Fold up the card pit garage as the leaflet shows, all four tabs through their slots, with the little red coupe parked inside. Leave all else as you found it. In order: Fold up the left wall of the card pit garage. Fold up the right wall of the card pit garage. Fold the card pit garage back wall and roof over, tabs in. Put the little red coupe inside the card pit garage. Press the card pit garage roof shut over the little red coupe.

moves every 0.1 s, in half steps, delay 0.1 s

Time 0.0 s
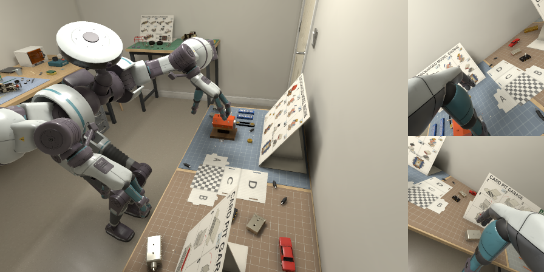C535 R436631363500600500593499462119t521486652i530630654m506630655e297565361 L501623470500600500407499537119t522514652i530370654m506370654e500594591

hold
R500498500 L500496500
R500490500e499500496 L500490500e503512494
R499478501e497496494 L499478501e505516490
R500468500e496488493 L497470500e503508489
R500462500e499480493 L499462499e502498487
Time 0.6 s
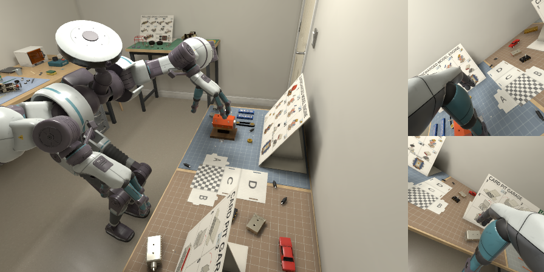C535 R436629363500600500593499462119t521486652i530630654m506630655e297565361 L501621470499600500407499537119t522514652i530370654m506370654e500595590

R499454499e497476494 L499454499e499492487
R500454500e497476494 L500452500e499488487
R500460500e497478494 L501460501e497484491
R500464500e497476494 L500464500e497482494
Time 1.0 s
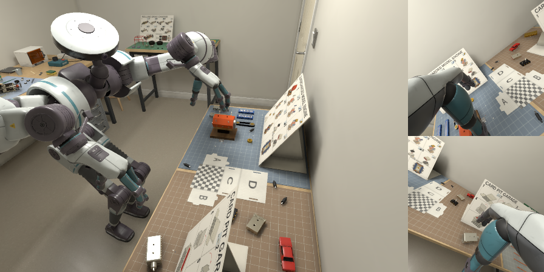C535 R436620363501600500593499462119t521486652i530630654m506630655e297560359 L501612470499600500407499537119t522514652i530370654m506370654e501594587

R500462500e497474494 L500462500499500499500e497478494
R500460500499500499500e499472496 L500462500e496476496
R500460500e499472496 L500460500e497474494
R500460500e499472496 L500460500e496474493
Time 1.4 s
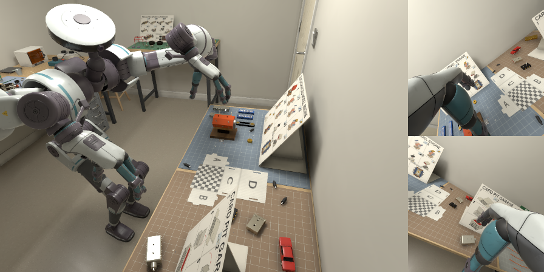C535 R436611363501600499593499462119t521486652i530630654m506630655e297555358 L501604471500600500407500537119t522514652i530370654m506370654e500589586

R500458500e502470496 L500458500e496474493
R500458500e502468496 L500460500e497472494
R500456500e502468496 L500456500e496468493
R501456501e502468496 L500456500e496468493
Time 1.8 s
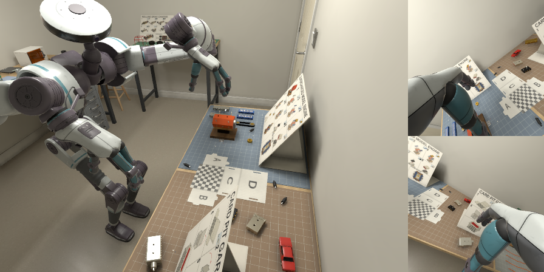C535 R436603363501600499593499462119t521486652i530630654m506630655e296549358 L501595470500600500407500537119t522514652i530370654m506370654e499584585

R500458500e500468497 L500456500e497468494
R500460500e500470497 L500460500e497472494
R500460500e500470497 L500460500e497472494
R500464500e500468497 L500464500e496472496
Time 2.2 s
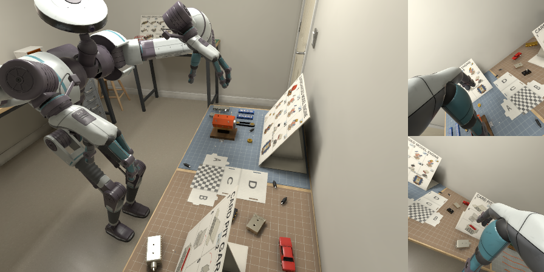C535 R436594363501600499593499462119t521486652i530630654m506630655e297542357 L501586471500600500407500537119t522514652i530370654m506370654e498578584

R500460500e499466499 L500460500e496468496
R500460500e499468499 L500460500e496470496
R500462500e499470499 L500462500e496472496
R500466500e499472499 L500466500e494474497
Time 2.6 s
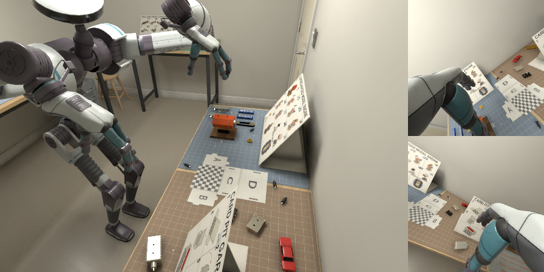C535 R436586363501600499593499462119t521486652i530630654m506630655e297535357 L501578470500600500407500537119t522514652i530370654m506370654e497571583

R500466500e499470499 L500466500e494474497
R500464500e499468499 L500466500e494472497
R500464500e499466499 L500464500e493472498
R500464500e499464499 L499464501e492470497
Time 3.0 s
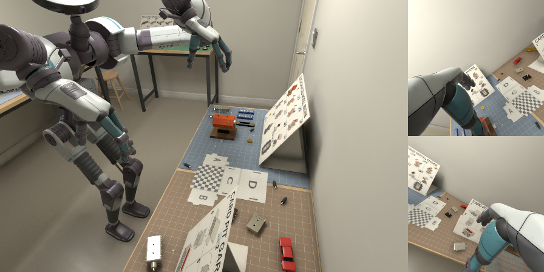C535 R436579363501600499593499462119t521486652i530630654m506630655e297529356 L501571470500600500407500537119t522514652i530370654m506370654e496566582

R500462500e497460500 L500460500e492470497
R500464500e497460500 L499464499e490472498
R500462500e497456500 L499464499e489472497
R500464500e499450501 L500462500e486472497
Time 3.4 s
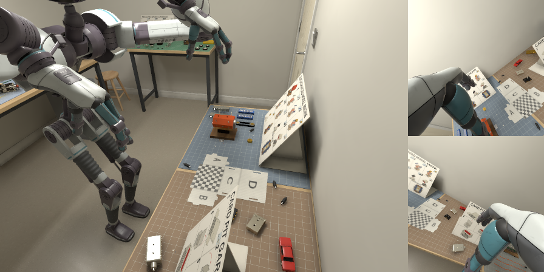C535 R436571363501600499593499462119t521486652i530630654m506630655e297521356 L501563471500600500407500537119t522514652i530370654m506370654e495560582

R500468500e500446503 L503468500e483474499
R500478500e500448503 L503480500e483480502
R500490500e501468501 Le487498498
R503500500501500501500e504488499 L501502499501500501500
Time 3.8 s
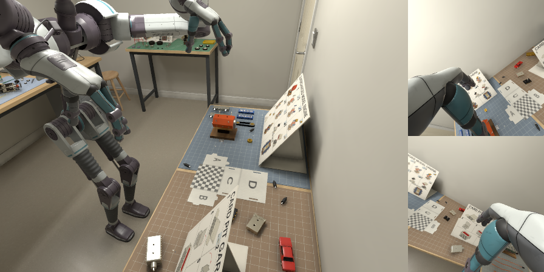C535 R436564363501600499593499462119t521486652i530630654m506630655e297510357 L501557470500600500407500537119t522514652i530370654m506370654e492555582

L501506499e500514492
R503498497
hold
hold
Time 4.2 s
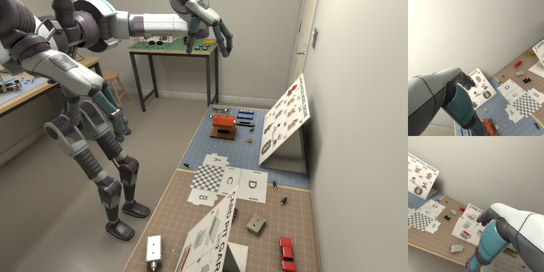C535 R436565362500600500593500462119t521486652i530630654m506630655e297509357 L501558470499600501407499537119t522514652i530370654m506370654e491557581

hold
R499498501 B501504493
B503512480
B506521465
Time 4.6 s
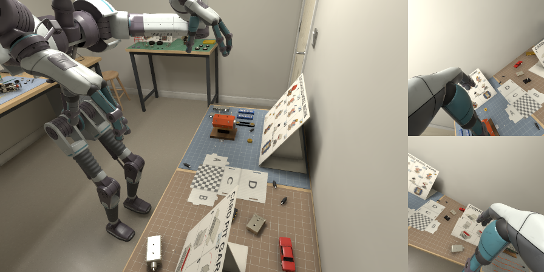C535 R435565362500600500592500462119t521486652i530630654m506630655e297509357 L501557470499600501407499538119t522514652i530370654m506370654e491557580

B507527456
B508529453
B507526458
B505519468
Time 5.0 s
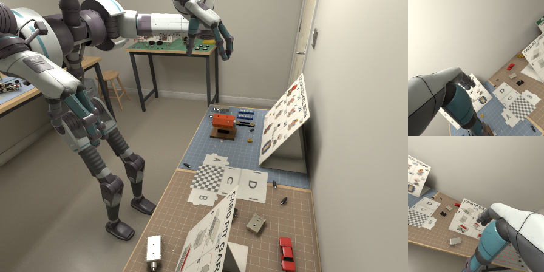C535 R424565361500600500588500452119t521486652i530630654m506630655e285509371 L501557460499600501412499548119t522514652i530370654m506370654e504557571

B502510483
hold
hold
hold
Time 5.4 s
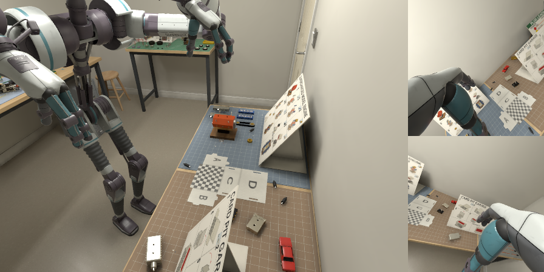C535 R418565361500600500584500446119t521486652i530630654m506630655e279509380 L501557455499600501415499553119t522514652i530370654m506370654e510557565

hold
hold
hold
hold
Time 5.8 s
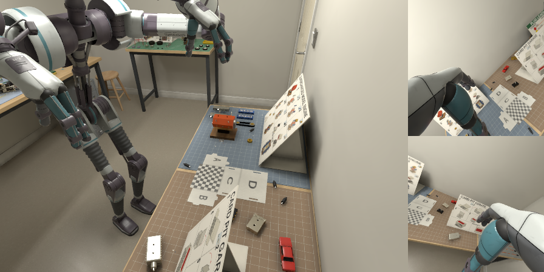C535 R417565361500600500584500446119t521486652i530630654m506630655e279509379 L500557455499600501415499553119t522514652i530370654m506370654e510556565

hold
hold
L500500500t511494502i501495498m500498500
Lt549464500i502486494m500486498
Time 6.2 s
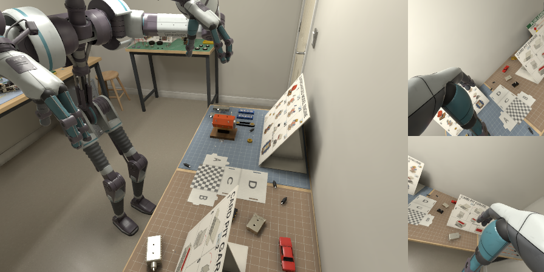C535 R417565361500600500584500446119t521486652i530630654m506630655e280509379 L500557455499600501415499553119t522514652i530370654m506370654e510556565

Lt572427482i505467481m500467491
Lt560398457i506458470m500457482
Lt509394442i505469475m501462479
Lt481427457i503485486m501474481
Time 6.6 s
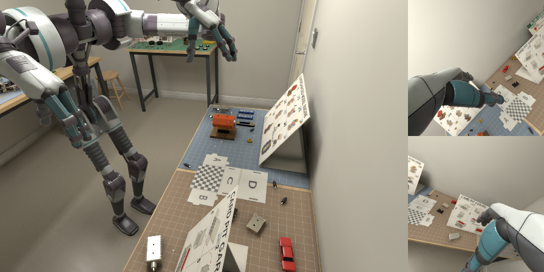C535 R417565361500600500584500446119t521486652i530630654m506630655e280509379 L500557455499600501415499553087t596447637i534341638m506338646e510557565

R500500500 Lt481468480i501495494m500486488
Lt489492497i498504504m500498498
Lt494510509i491533523m499530520
Lt486527516i489574531m499596521
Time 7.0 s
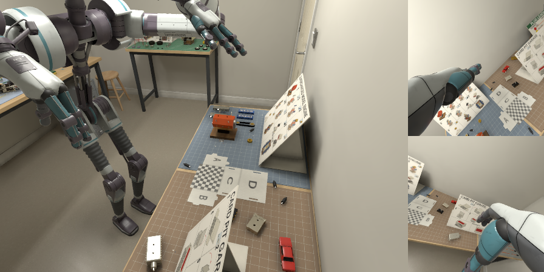C535 R417565361500600500584500446119t521486652i530630654m506630655e280509379 L500557455499600501415499553036t581377594i536330628m506312628e510557565

Lt474544513i492595520m502624476
Lt461554498i498574503m503593446
Lt466543493m503539451
Lt479525492i501512497
